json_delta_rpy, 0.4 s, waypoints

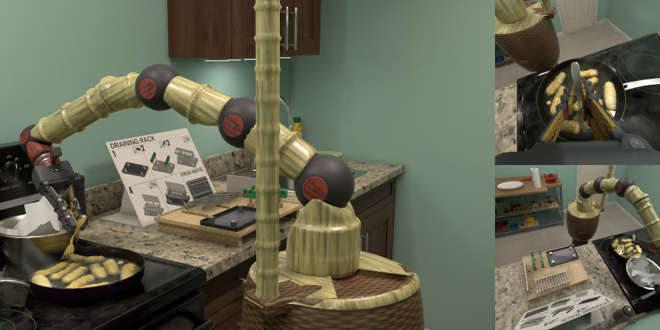R 502 397 142, -75 -10 -66, -9 100 -5, 13. Base. Camera -945 851 579, 82 -54 -20, -55 -83 0

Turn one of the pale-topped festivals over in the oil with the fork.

{"arm": {"position": {"x": -6.6, "y": -1.1, "z": 6.0}, "rotation": {"roll": 0.1, "pitch": -1.3, "yaw": -0.1}, "grip": 0.00}, "base": {"forward": 0.0, "left": 0.1, "turn_left": 0.0}}
